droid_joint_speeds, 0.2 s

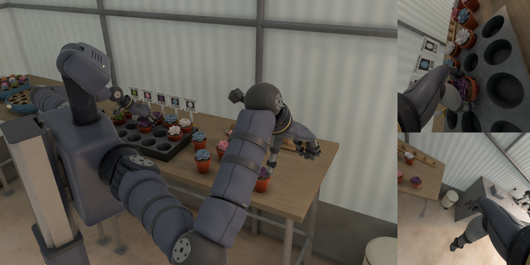R joints 63 101 -19 113 101 -92 20, 364 -450 389, 0 0 -100, 100 0 0, 96, tips 15 -12 123, 21 106 124, 4 106 125, -13 107 122, -28 104 102. L joints 107 97 -121 103 96 -38 -44, 457 503 68, 18 22 -96, -78 62 0, 62, tips 15 -7 124, 24 -83 125, 7 -85 125, -10 -43 56, -22 -42 50. Torso joints 650. Base. Camera -200 -906 875, 50 72 -49, 80 -59 -6

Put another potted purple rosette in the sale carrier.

[0.00, 0.00, 0.00, 0.00, 0.00, 0.00, 0.00, 0.00, 0.000, 0.000, 0.000, 0.000, 0.000, 0.000, 0.000, 0.000, 0.000, 0.000, 0.000, 0.000, 0.000, 0.000, 0.000, 0.00, 0.00, 0.00, 0.00, 0.00, 0.00, 0.00, 0.34, 0.000, 0.059, 0.000, 0.001, -0.033, 0.000, 0.000, -0.039, 0.001, 0.000, 0.000, 0.000, 0.000, 0.000, 0.000, 0.000, 0.000, 0.000, 0.00]
